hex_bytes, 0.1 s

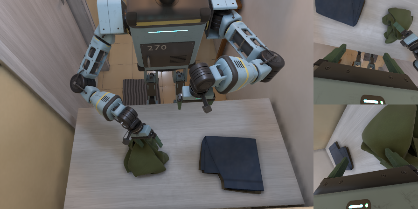R -64 1015 303, 46 80 -39, -82 55 17, 110. L 130 776 397, 0 100 0, -100 0 -4, 110. Base. Camera 1153, -3 89 46, 100 3 0

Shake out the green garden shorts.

7747ED8267557818C0000800800800800800800000800800800
